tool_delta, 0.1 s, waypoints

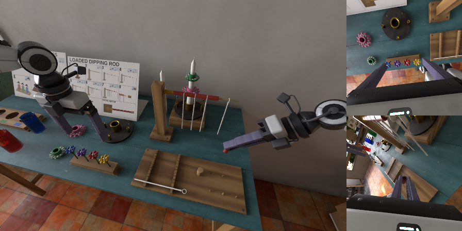R 190 407 283, -69 70 16, 72 66 21, 15. L -303 383 318, 0 100 0, 98 0 -22, 128. Base. Camera 553, 0 68 73, 100 0 0

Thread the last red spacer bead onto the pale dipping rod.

R511503486500500528485 L500500500 B500500500
